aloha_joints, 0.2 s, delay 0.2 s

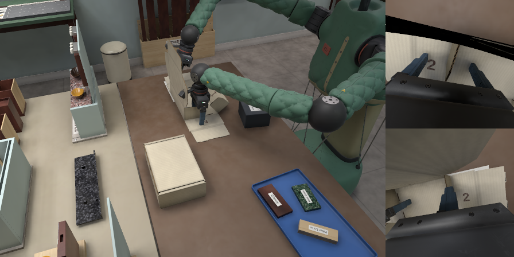R joints 114 37 -118 97 93 -57 57, 899 -150 82, 37 13 -92, 6 -99 -12, 0. L joints 94 32 -94 90 89 -85 60, 869 93 15, 9 0 -100, 2 -100 0, 100. Torso joints 452. Base. Camera 1163 1108 845, -19 -73 -65, -96 28 -2
[1.635, 0.557, -1.649, 1.573, 1.545, -1.478, 1.042, 0.91, 1.995, 0.645, -2.062, 1.685, 1.620, -0.987, 0.991, 0.00, 0.452, 0.000, 0.000, 0.000]

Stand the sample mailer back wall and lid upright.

[1.676, 0.631, -1.654, 1.779, 1.352, -1.414, 1.208, 0.53, 1.997, 0.648, -2.060, 1.688, 1.623, -0.989, 0.990, 0.00, 0.451, 0.000, 0.000, 0.000]
